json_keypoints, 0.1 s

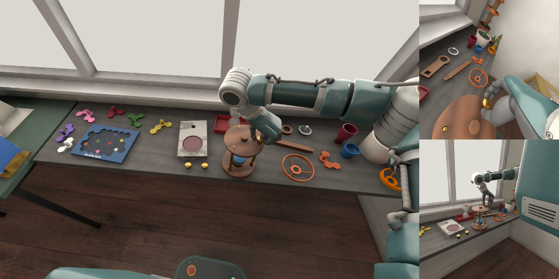R 502 -92 198, 1 1 -100, -2 -100 -1, 23, tips 15 27 124, 24 64 125, 7 64 125, -10 43 56, -22 42 51. Base. Camera 128 10 660, 59 11 -80, 18 -98 0
{"arm": {"points": [500.4, -93.1, 317.8, 502.1, -70.4, 198.0, 501.2, -113.0, 197.5], "thumb": [14.5, 26.6, 124.4], "index": [23.5, 64.1, 125.3], "middle": [6.7, 64.2, 124.8], "ring": [-10.4, 43.0, 55.9], "little": [-22.4, 42.1, 51.0]}, "base": [0.0, 0.0, 0.000]}

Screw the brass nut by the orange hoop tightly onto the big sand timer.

{"arm": {"points": [500.5, -92.4, 318.3, 496.6, -68.0, 198.4, 506.4, -115.3, 198.2], "thumb": [14.5, 23.6, 124.4], "index": [23.5, 68.1, 125.3], "middle": [6.7, 68.2, 124.8], "ring": [-10.7, 42.5, 55.6], "little": [-22.0, 42.1, 51.0]}}
